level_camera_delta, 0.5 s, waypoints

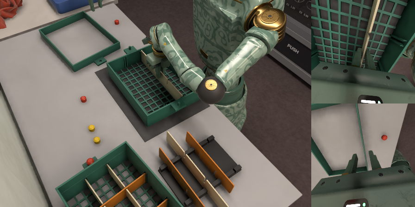R -283 787 1216, 0 100 1, 72 -1 69, 34. L 24 879 855, 0 100 0, 85 0 53, 12. Base. Camera 935, 0 79 62, 100 0 0

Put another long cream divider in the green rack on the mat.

L500480499500499499513 B500500500
